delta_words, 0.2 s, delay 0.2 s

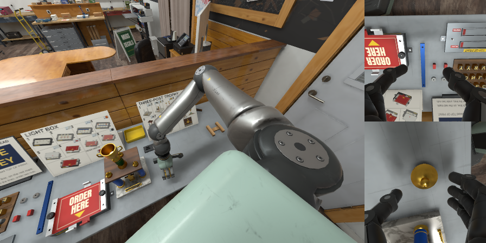R -86 710 262, 2 100 -7, 27 -7 -96, 72, tips 0 -46 145, 23 44 147, 0 43 147, -23 44 147. L -675 522 -40, 0 100 0, -94 0 -34, 55, tips 0 37 144, 23 -102 129, 0 -36 147, -23 -103 129. Base. Camera 784, 0 75 66, 100 0 0

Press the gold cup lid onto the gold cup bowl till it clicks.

R down 34 near 3 tipnear 1 close 13t500507500i500493500m500493500r500493500 L right 0 open 1t500500500i500501500m500500500r500501500 B500500500
